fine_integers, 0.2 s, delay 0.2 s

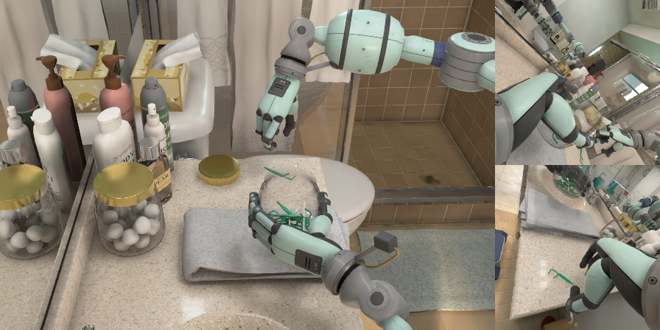R 526 -565 62, 0 0 -100, 57 82 -1, 24, tips 17 19 107, 16 74 108, 6 44 75, -10 40 66. L 534 -297 139, -2 -100 1, -100 2 0, 89, tips 16 2 124, 21 -105 120, 4 -99 127, -12 -105 122. Camera 635 342 688, -4 -80 -60, -100 5 1
52562,-56483,6250,-9303,-30002,83,2440,1651,1950,10674,1635,7410,10770,605,4369,7461,-995,4022,6639,53436,-29685,13949,11880,-12107,11970,8872,1579,160,12408,2105,-10521,12046,406,-9903,12651,-1243,-10520,12154

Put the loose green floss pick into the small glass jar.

52719,-54668,2932,-8859,-30116,218,1655,1707,2326,10582,1677,6755,10758,606,4324,7452,-997,4059,6623,53420,-29679,14001,11887,-12124,11967,7351,1121,-3159,12209,2063,-8817,12449,537,-7597,12535,-1048,-9323,12378
